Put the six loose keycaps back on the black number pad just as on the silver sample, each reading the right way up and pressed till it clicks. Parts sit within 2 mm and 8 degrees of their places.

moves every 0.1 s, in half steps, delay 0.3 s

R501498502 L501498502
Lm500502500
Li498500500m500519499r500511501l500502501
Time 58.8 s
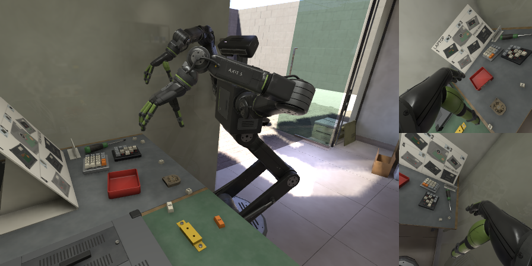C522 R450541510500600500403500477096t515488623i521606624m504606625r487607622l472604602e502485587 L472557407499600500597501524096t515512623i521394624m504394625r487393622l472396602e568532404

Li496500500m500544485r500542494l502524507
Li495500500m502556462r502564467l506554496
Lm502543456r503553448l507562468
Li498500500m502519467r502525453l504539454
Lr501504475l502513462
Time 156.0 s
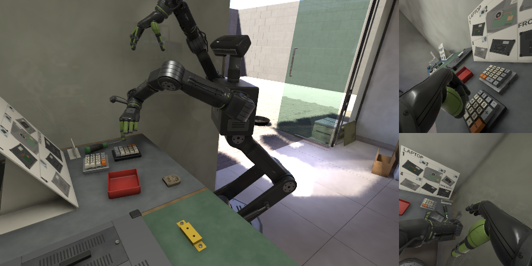C522 R444503485500600500401500487096t515488623i521606624m504606625r487607622l472604602e492495549 L421589459494593464490535593000t521456580i517452624m506456574r490460566l477461560e474524454

L503486505i500501500
Li500499500
Li500499500
hold
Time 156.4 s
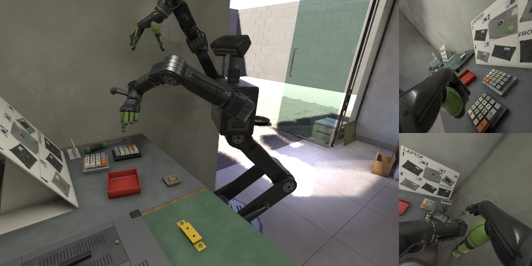C522 R444503485500600500401500487096t515488623i521606624m504606625r487607622l472604602e492495549 L422583460494593464490535593000t521456580i517453624m506456574r490460566l477461560e475522455

hold
Li500498501
hold
hold
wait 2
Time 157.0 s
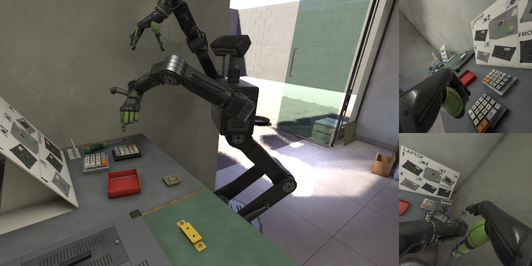C522 R444503485500600500401500487096t515488623i521606624m504606625r487607622l472604602e492495549 L422583460494593464490535593000t521456580i518454624m506456574r490460566l477461560e475522455

hold
hold
hold
hold
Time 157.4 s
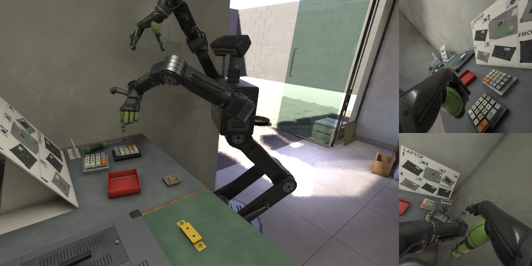C522 R444503485500600500401500487096t515488623i521606624m504606625r487607622l472604602e492495549 L422583460494593464490535593000t521456580i518452625m506456574r490460566l477461560e475522455

hold
hold
hold
hold
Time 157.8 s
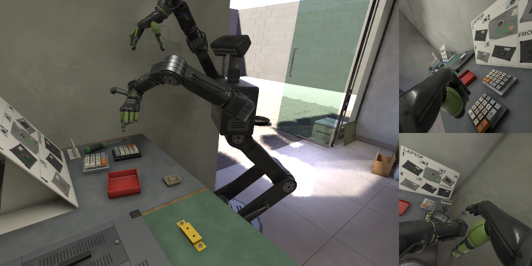C522 R444503485500600500401500487096t515488623i521606624m504606625r487607622l472604602e492495549 L422583460494593464490535593000t521456580i518452625m506456574r490460566l477461560e475522455

done
